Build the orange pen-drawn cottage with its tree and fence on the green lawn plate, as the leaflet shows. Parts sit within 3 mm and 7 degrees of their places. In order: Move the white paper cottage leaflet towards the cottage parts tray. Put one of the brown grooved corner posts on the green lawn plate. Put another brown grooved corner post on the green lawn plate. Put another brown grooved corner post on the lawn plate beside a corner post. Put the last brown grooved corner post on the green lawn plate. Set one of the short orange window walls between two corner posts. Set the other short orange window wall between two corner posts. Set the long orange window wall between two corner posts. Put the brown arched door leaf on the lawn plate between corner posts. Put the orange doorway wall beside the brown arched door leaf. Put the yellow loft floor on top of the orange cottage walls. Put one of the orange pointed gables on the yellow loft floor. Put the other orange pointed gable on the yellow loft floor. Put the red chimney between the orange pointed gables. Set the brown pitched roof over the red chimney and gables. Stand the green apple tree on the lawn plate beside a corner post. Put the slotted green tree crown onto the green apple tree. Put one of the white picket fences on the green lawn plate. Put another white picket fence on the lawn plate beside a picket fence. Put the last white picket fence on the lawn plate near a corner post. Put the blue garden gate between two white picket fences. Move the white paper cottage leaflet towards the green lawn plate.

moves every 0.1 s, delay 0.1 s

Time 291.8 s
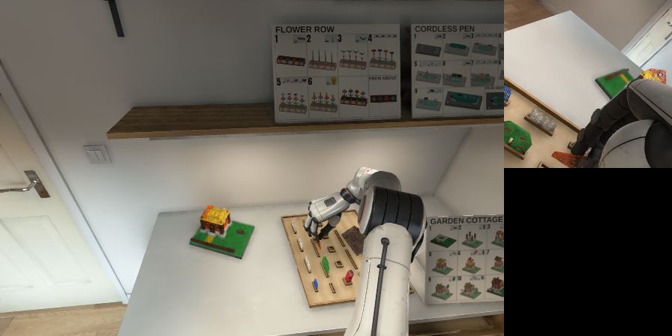C533 R569683408493600500401493488000t521559676i534577678m508577678r486558581l469559573e568581330

R501452484
R501451480
R501454477499500500500t503528488r500502499
R502457476
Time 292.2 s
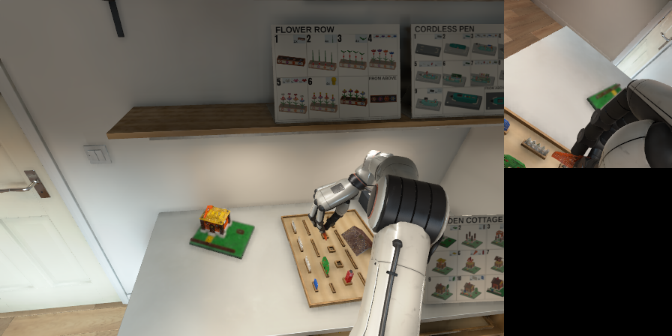C533 R570663400493600500401494488000t521559676i534577678m508577678r486560580l469560572e566568320

R502460477
R501467480
R501475484
R500483489
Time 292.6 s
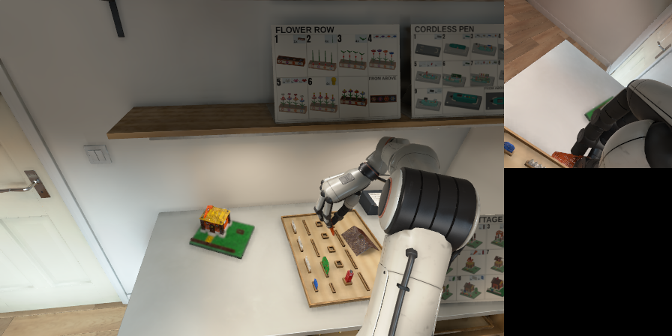C533 R571649393494600501401494488000t521559676i534577678m508577678r486561579l469560572e564561313

R500490493
R500495496
hold
hold
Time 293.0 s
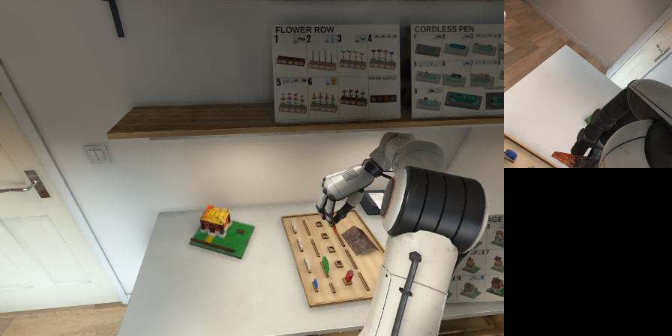C533 R571645390493600499401493488000t521559676i534577678m508577678r486561579l469560572e563558310

hold
R500501499
R500506499i497486494e500507500
R499514499e500515500
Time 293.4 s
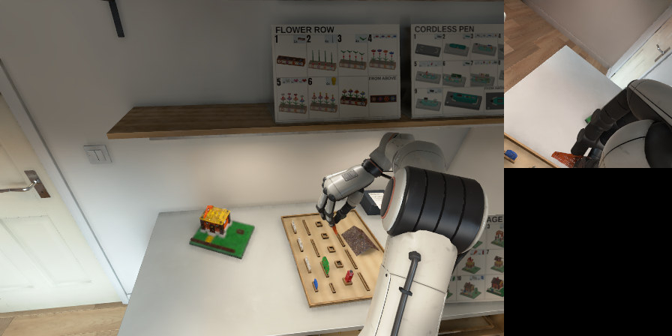C533 R571646391493600499401493488000t521559676i534577678m508577678r486561579l469560572e563558310

R499520498e500520500
R500524498e500521501
R500523499e501521501
R500520499e500520500
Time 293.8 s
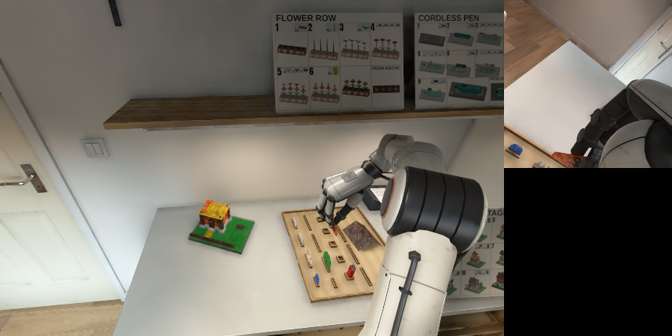C533 R571647390493600499401493488000t521559676i534577678m508577678r486561579l469560572e563559311

R500519499e500520500
R500520499e500520500
R499518499e500519500
R499517499e500519499
